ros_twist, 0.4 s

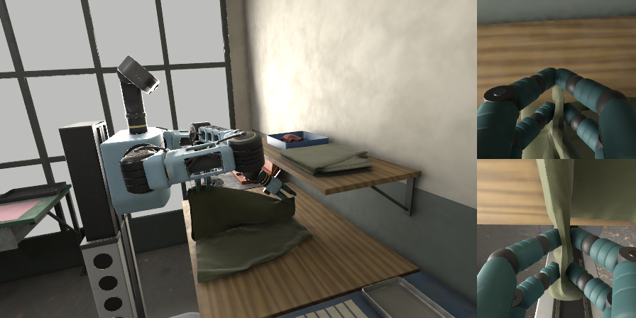R 246 30 243, -7 8 -99, -1 -100 -7, 1, tips 18 0 130, 19 17 130, -19 16 130, -19 -1 130. L 629 44 126, 76 -8 -64, -10 -100 0, 0, tips 19 4 131, 19 -5 133, -19 -6 132, -19 10 131. Base. Camera 161 -908 589, 24 94 -25, 96 -27 -8

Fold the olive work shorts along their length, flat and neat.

right_twist: {linear: {x: 0.001, y: 0.084, z: -0.019}, angular: {x: 0.00, y: -0.12, z: 0.00}}
right_gripper: {position: 0.000}
right_thumb: {thumb_x: 0.000, thumb_y: 0.000, thumb_z: 0.000}
right_index: {index_x: 0.000, index_y: 0.000, index_z: 0.000}
right_middle: {middle_x: 0.000, middle_y: 0.000, middle_z: 0.000}
right_ring: {ring_x: 0.000, ring_y: 0.000, ring_z: 0.000}
left_twist: {linear: {x: 0.000, y: 0.034, z: -0.005}, angular: {x: 0.00, y: 0.00, z: 0.00}}
left_gripper: {position: 0.000}
left_thumb: {thumb_x: 0.000, thumb_y: 0.000, thumb_z: 0.000}
left_index: {index_x: 0.000, index_y: 0.000, index_z: 0.000}
left_middle: {middle_x: 0.000, middle_y: 0.000, middle_z: 0.000}
left_ring: {ring_x: 0.000, ring_y: 0.000, ring_z: 0.000}
cmd_vel: {linear: {x: 0.000, y: 0.000}, angular: {z: 0.000}}
